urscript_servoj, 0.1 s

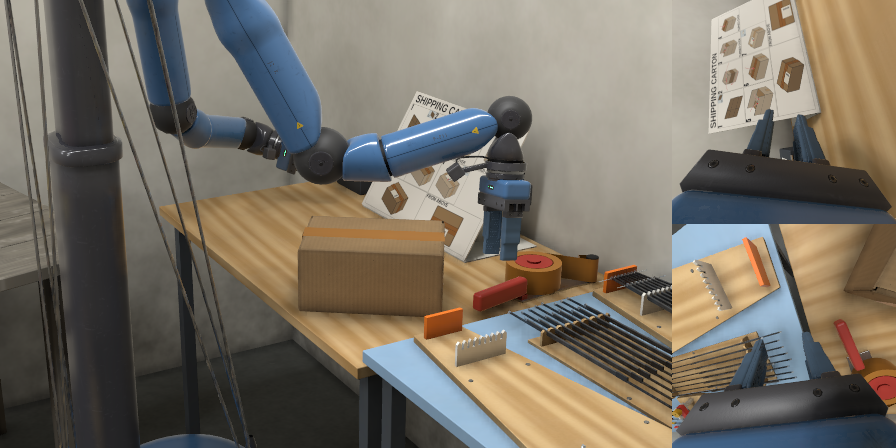R joints 27 20 89 -12 -111 -25, 474 -463 171, -12 -15 -98, 9 98 -17, 50. L joints 40 4 71 77 -75 -19, 520 313 108, 76 -59 -28, -14 27 -95, 30. Torso joints 746. Base. Camera -493 -1852 821, 40 85 -34, 90 -43 0
servoj([0.4670, 0.3520, 1.5456, -0.2081, -1.9323, -0.4328]) # right
rq_move(119) # right
servoj([0.7042, 0.0625, 1.2377, 1.3453, -1.3091, -0.3379]) # left
rq_move(174) # left
set_torso([0.746])
set_base([0.000, 0.000, 0.0000])

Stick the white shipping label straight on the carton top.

servoj([0.4670, 0.3523, 1.5446, -0.2084, -1.9317, -0.4329]) # right
servoj([0.8066, 0.0833, 1.1458, 1.4312, -1.2515, -0.3674]) # left
set_base([0.000, 0.000, 0.0001])
